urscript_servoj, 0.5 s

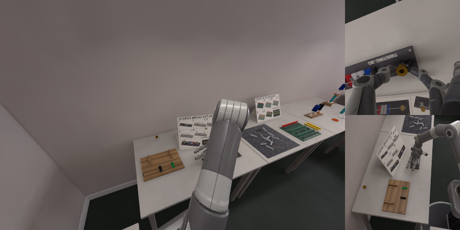R joints 52 37 1 104 -13 45 -124, 400 -425 73, 0 0 -100, 47 88 0, 38, tips 0 -31 176, 30 125 157, 0 30 178, -30 124 157. Torso joints 760. Camera 20 116 850, 75 -38 -55, -45 -89 0
servoj([0.9037, 0.6502, 0.0115, 1.8109, -0.2208, 0.7904, -2.1649])
rq_move(192)
set_thumb([0.000, -0.031, 0.176])
set_index([0.030, 0.125, 0.157])
set_middle([0.000, 0.030, 0.178])
set_ring([-0.030, 0.124, 0.157])
set_torso([0.760])

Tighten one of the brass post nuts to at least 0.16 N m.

servoj([0.9357, 0.6507, 0.0517, 1.8102, -0.2594, 0.7917, -2.3007])
rq_move(203)
set_thumb([0.000, -0.026, 0.176])
set_index([0.030, 0.126, 0.156])
set_middle([0.000, 0.025, 0.178])
